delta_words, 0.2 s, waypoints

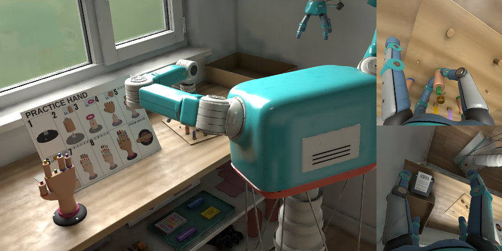R 467 469 1643, 0 100 0, -94 0 -35, 126, tips 0 -73 123, 72 0 123, 0 72 123, -72 0 123. L -42 761 1535, 0 100 0, -20 0 98, 12, tips 0 12 122, 88 0 115, 0 -14 122, -88 0 115. Base. Camera 797, -3 46 89, 100 7 0

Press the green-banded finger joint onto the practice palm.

R right 0 tipaway 0 L left 1 up 14 close 12t500489494i494500504m500517491r506500504 B500500500
